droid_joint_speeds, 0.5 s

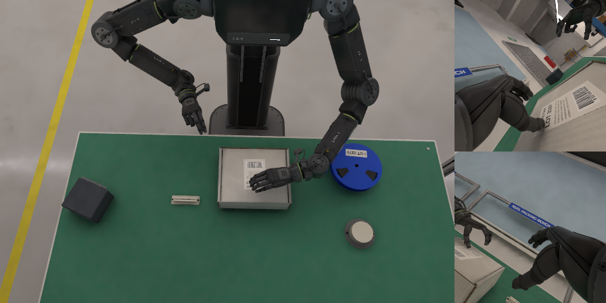R joints -3 70 -66 130 -93 -58 132, 351 -173 167, 77 36 -53, 54 10 84, 70, tips 12 -2 105, 20 81 105, 5 80 106, -9 34 55, -18 33 50. L joints 30 31 -49 79 -55 40 90, 514 22 106, 18 -64 -74, -21 71 -67, 46, tips 13 -11 105, 17 -69 106, 4 -70 105, -11 -70 102, -23 -69 93. Torso joints 826. Base. Camera 891 -56 1194, -41 -3 -91, -4 100 -1

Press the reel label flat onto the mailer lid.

[0.00, 0.00, 0.00, 0.00, 0.00, 0.00, 0.00, 0.14, 0.000, 0.000, 0.000, 0.000, 0.000, 0.000, 0.000, 0.000, 0.000, 0.000, 0.000, 0.000, 0.000, 0.000, 0.000, 0.00, 0.04, -0.02, 0.08, -0.01, -0.04, 0.06, 0.39, 0.000, 0.003, -0.001, 0.000, 0.000, 0.000, 0.000, 0.000, 0.000, 0.000, 0.000, 0.000, 0.000, 0.000, 0.000, 0.000, 0.000, 0.000, 0.000]
